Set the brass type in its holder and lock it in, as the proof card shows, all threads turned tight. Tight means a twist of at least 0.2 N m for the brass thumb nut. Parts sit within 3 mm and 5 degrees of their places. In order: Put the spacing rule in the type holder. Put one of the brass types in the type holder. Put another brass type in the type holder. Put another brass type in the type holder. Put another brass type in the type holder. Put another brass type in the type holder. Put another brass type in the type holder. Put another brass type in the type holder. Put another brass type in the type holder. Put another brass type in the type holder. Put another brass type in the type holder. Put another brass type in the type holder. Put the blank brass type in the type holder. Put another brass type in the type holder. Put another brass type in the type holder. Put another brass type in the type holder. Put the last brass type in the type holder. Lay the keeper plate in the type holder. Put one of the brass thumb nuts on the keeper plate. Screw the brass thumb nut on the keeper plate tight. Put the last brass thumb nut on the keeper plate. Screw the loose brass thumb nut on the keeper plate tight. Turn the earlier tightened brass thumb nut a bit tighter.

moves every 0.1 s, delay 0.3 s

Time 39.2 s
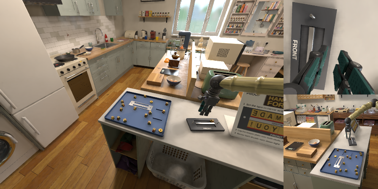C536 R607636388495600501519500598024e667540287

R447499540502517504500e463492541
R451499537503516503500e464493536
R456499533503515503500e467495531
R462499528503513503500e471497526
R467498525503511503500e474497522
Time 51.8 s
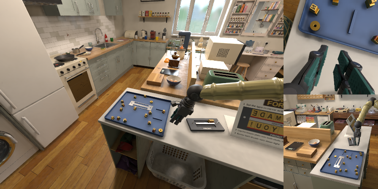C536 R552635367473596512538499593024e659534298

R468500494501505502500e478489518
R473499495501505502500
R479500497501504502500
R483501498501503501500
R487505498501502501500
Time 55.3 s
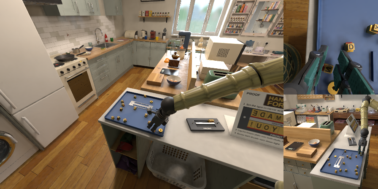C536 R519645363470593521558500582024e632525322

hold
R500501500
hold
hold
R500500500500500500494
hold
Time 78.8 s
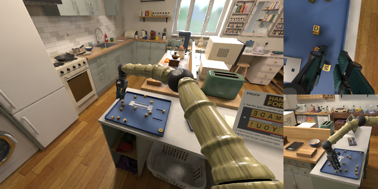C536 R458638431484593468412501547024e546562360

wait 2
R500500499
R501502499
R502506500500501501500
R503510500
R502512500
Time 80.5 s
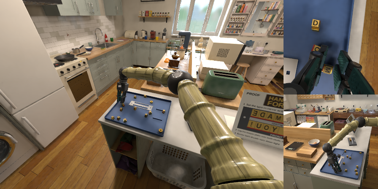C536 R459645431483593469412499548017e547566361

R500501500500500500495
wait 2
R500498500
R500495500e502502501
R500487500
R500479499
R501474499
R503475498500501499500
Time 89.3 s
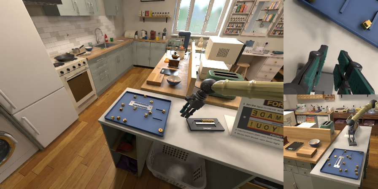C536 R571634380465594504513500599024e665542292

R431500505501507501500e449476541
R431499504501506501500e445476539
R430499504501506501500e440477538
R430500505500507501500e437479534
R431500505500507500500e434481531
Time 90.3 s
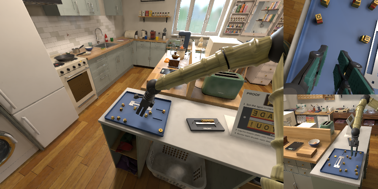C536 R496635385467594513538500593024e606517334

R462499504501504500500e462497507
R468499503501504501500
R473500502
R478501502500502500500
R483503501500502500500
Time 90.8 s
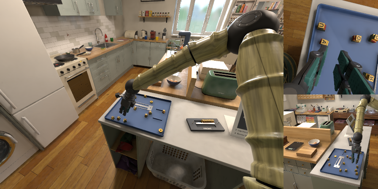C536 R470635388469594516546500589024e579513341

R487507501
R490510501501501500500
R494509500
R497504499
R499501500
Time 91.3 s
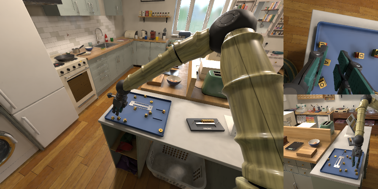C536 R458636389469593517549500587024e567513343

R500500500
hold
hold
R499501500500501500500
R499503500500502500500e500502501
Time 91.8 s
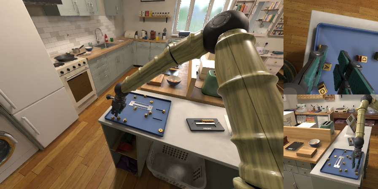C536 R457639389469593518550500587024e563513343

R499507500500502500500e497504502
R499511500500502500500e493503502
R499512500e492502502
R499512500e493503502
R500508500e496503502
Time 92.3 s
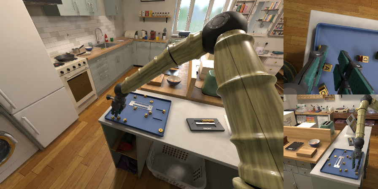C536 R456640389469593519552500586024e562514343

R501504500e499501501
Re499500500
hold
R499500500
R499500500500500500485
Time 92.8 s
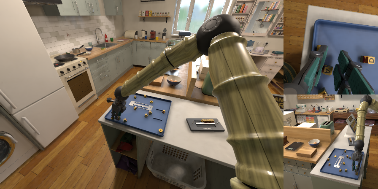C536 R456645389470593519552500585024e559515344

hold
hold
R500500500
hold
R500500500500500500495
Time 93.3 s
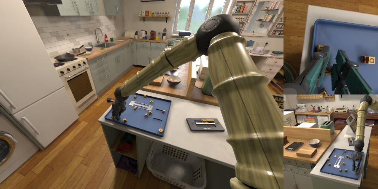C536 R456645389470593519552500585014e559515344

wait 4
R500498500
R500495500
R500486499
R500479499
R501474500
R504476500
R512483499499499500500
R521490498499498501500e530500497
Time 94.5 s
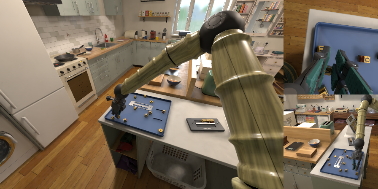C536 R456640389470593519552500585014e561512343

R536496497500496501500e542504497
R549499497500495500500e552505494
R558499496500494500500e560507490
R563499495499493500500e566510487
R565500495499492499500e568514484
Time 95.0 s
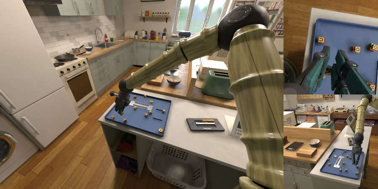C536 R466632388468593518550500587014e575510340

R565501495500493499500e567517480
R565501495500493500500e566519476
R565500495499493500500e565520472
R565500495499493499500e561522470
R565500496500493499500e557523467
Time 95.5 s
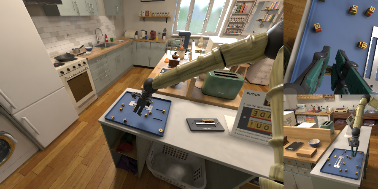C536 R499632385466593514538500592014e609516332

R565500496500493500500e554524464
R565500495499493500500e551525462
R565500495499493499500e548526460
R564500496500493499500e542525460
R562499496500493499500e537525461
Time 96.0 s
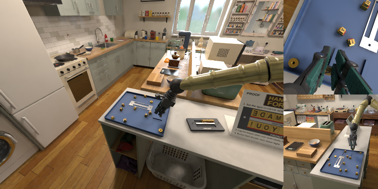C536 R535632383465593510526500597014e643528314

R560499496500493499500
R555500496499494499500
R548500497499495499500
R540499498500496499500
R535499499500496499500e513513480
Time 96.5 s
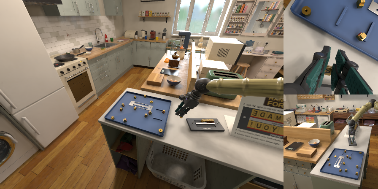C536 R569633380464593505513499599014e665542292

R530500498500496499500e510512484
R526500499e508510487
R520502499500498500500
R515504499500498500500
R512509499
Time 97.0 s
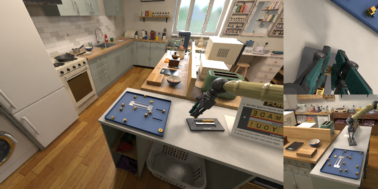C536 R591633378464593502505500600014e674550279

R509512500500499499500
R505510500
R502505500
R501502499
hold
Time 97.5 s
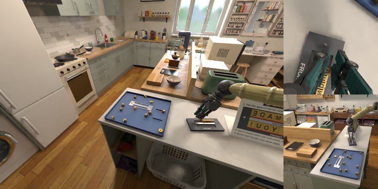C536 R599637378464593501502500600014e676554275

hold
hold
hold
hold
R498499500
hold
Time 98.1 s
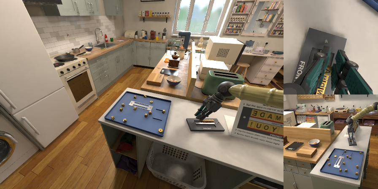C536 R600638378464593501502500600014e676554275

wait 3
R500500500
R500501500
R500503499
R501504499
R501505499
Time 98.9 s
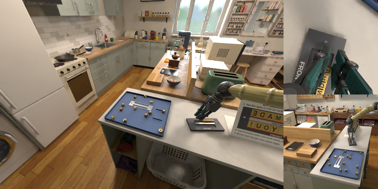C536 R600638378464593501502500600014e676554275

R500504499
R500503498
R501502498
R501502499
R500502500
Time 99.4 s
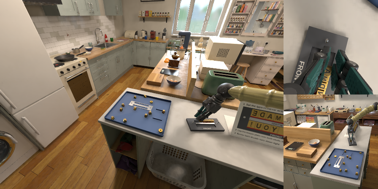C536 R601641377464593501502500600014e676555275

R500503500
R501504499
R501504500
R500504501
R500503501
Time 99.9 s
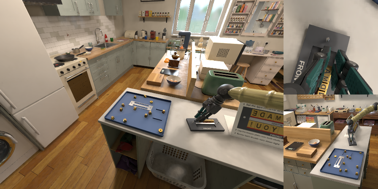C536 R601643377464593501502500600014e677555275

R500502500
hold
hold
R500500500500500500510
hold
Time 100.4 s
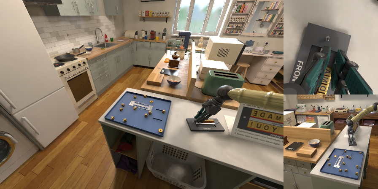C536 R602645377464593501502500600014e677556276

hold
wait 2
R499497500
R499493500
R499486500
R498480500
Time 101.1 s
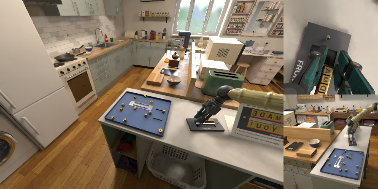C536 R602645377464593501502500600024e677556276

R493479501e499496500
R486483503499501500500e496495507
R472490506
R458496509500502501500
R446499512500504501500
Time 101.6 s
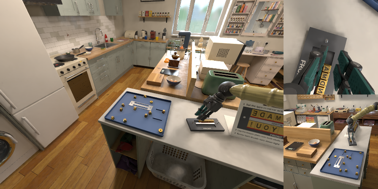C536 R601637378464593501502499600024e677554275

R439499513500505501500e474481541
R434499515501504502500
R432500515501504502500
R432499515501505502500
R432499515501505502500e460484543
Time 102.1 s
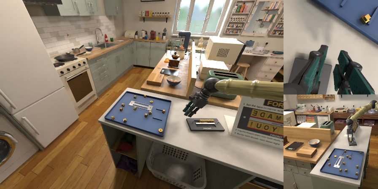C536 R577634383463593502508501600024e667545290

R433499515501505502500e459487541
R434500514500505502500e455486540
R433499515501505502500e451486539
R432499516501504502500e449489537
R432499515501504502500e447490534
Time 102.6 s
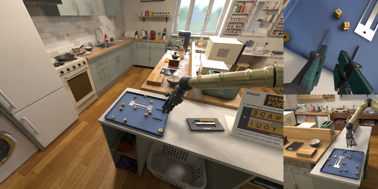C536 R541634391461592506516500599024e646534315

R433499516501505502500e446491531
R434499515501505502500e445492528
R436499515501505502500e445493525
R442499514502504502500e449495520
R449499512502504502500e454497516
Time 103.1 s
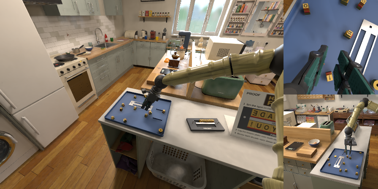C536 R505634400459591509523501597024e617528334

R455499510
R461499509501503501500
R467499508501503501500
R473499507501502501500
R478500505
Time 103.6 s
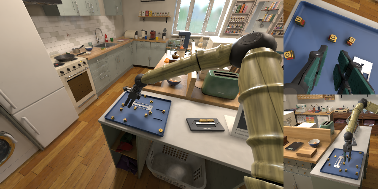C536 R475634406458590513530500595024e591526345

R482502504500501501500
R487506504
R490510503501501500500e492506504
R494509501501501500500e493504503
R496505500
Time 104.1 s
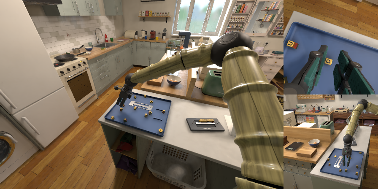C536 R461634410457589514533501594024e577527349

R498501500
hold
hold
R500500500
R500500500
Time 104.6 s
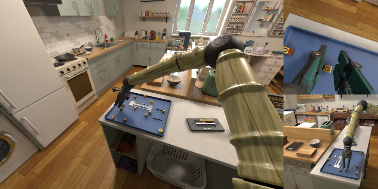C536 R458638411457589516534500594024e574529350

R501500500
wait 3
R499502500500501500500
R499503500500503500500
R499507501500504500500
R499511501500503500500
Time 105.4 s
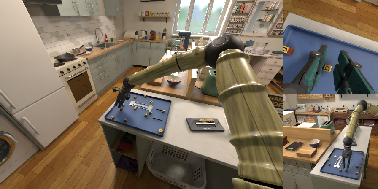C536 R458638411457589516534500594024e574529350

R500514500500502500500
R500513500
R500508500
R500504500
hold
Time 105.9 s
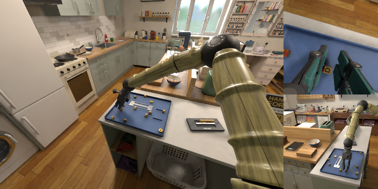C536 R458643411458589518539500592024e571528350

R500500499500500500485
R500500499
hold
hold
hold
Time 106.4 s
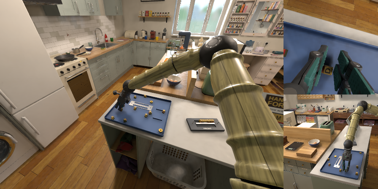C536 R458645411458589518539500592020e570529351

R499500500500500500495
hold
hold
R500500500
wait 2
R500498500
R500494500
R500485500
R500477500
R502474499e511492495
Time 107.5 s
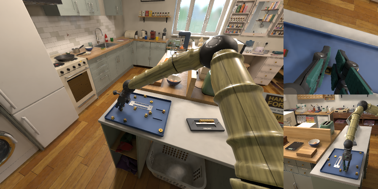C536 R458645411458589518539500592014e570529351

R505476498e514493495
R515484497500499500500e520494494
R527492494499497500500e529497493
R542497490499496500500e543500491
R555499487500496500500e555502487
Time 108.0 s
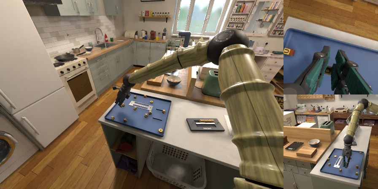C536 R460633411458589518539500592014e574525348

R563500485500495500500e561505483
R566500484499495500500e566508478
R567499484499494500500
R567500484499494500500
R567500484499494500500e563516469
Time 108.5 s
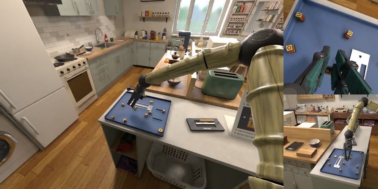C536 R487632404457589515532500595014e598524342

R568500484500495499500e562518465
R568500484500495499500
R567500484499494500500
R567500485499494500500
R566500485499494499500e547522457
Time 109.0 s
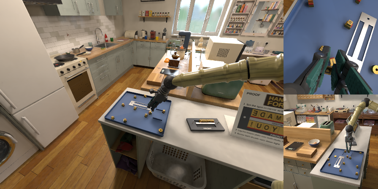C536 R523632395455589511523499597014e632531325

R567500484500495499500e545525454
R565500485500495500500
R560500486499495500500
R553500488499495499500
R545500490500496499500
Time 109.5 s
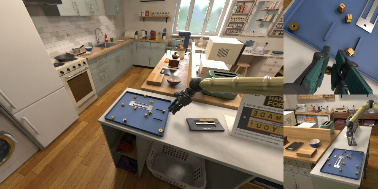C536 R559632387454589506513499599014e660542301

R539500491500497499500e516516474
R533500492499497499500
R529500494
R523502496500498499500
R517504496
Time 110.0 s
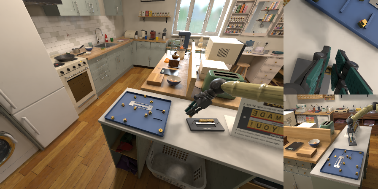C536 R585632381454589503505500600014e673552282

R513508497500499500500
R510512498500499500500
R506511499
R503506499
R501502499
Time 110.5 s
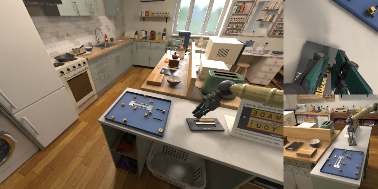C536 R595635378454589501502500600014e677557275

hold
hold
hold
R500500499
R500502499499500500500
R501504499
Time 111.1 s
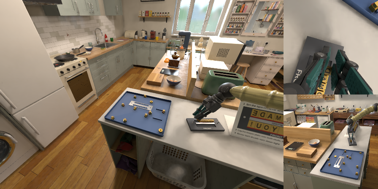C536 R597638378454589501502500600014e677558274

R501505500
R500504499
R500504498
R500503498
R501502499
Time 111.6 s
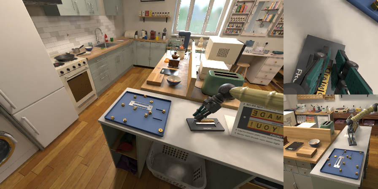C536 R598640378454589500502501600014e677558274

R501502499
R501502500
R500502500
R500503500
R501504500
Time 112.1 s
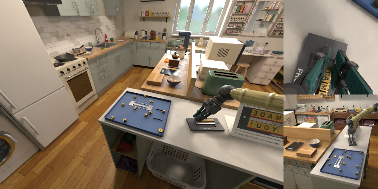C536 R598642377454589500502501600014e678559274

R501504501
R500503501
R500502500
hold
hold
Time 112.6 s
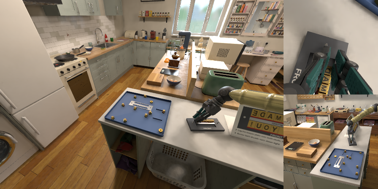C536 R599644377454589500502501600014e678559275

R500499500
hold
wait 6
R499499500500500500510
hold
hold
